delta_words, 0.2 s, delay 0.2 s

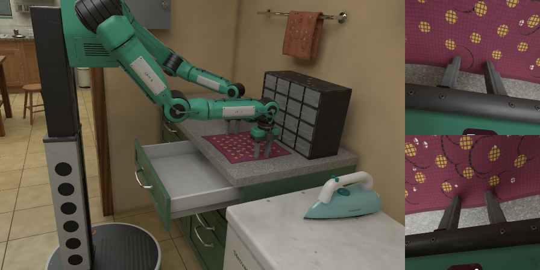R 277 561 1184, 0 100 -1, 92 0 39, 40. L 173 561 1428, 0 100 0, -92 1 -39, 39. Base. Camera 1485, 2 38 93, 100 -5 0

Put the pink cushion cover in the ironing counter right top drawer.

R down 4 away 1 tipaway 0 L down 3 B500500500
